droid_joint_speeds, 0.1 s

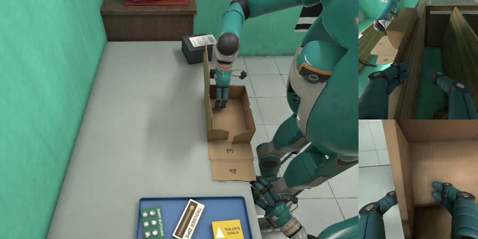R joints 54 42 -58 117 62 -95 -12, 349 -110 818, 1 3 -100, 2 100 3, 58, tips 0 -39 145, 12 36 146, -12 36 147. L joints -16 17 3 80 132 -73 -126, 272 211 745, 59 -79 14, 8 -11 -99, 36, tips 0 27 146, 12 -25 147, -12 -26 147. Torso joints 486. Base. Camera 514 585 1500, -1 -65 -76, -100 2 0

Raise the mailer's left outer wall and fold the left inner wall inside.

[0.00, 0.00, 0.00, 0.00, 0.00, 0.00, 0.00, 0.43, 0.000, 0.000, 0.000, 0.000, 0.000, 0.000, 0.000, 0.000, 0.000, 0.01, 0.01, 0.00, 0.01, 0.00, 0.01, 0.02, 0.72, 0.000, 0.000, 0.000, 0.000, 0.000, 0.000, 0.000, 0.000, 0.000, 0.000, 0.000, 0.000, 0.00]
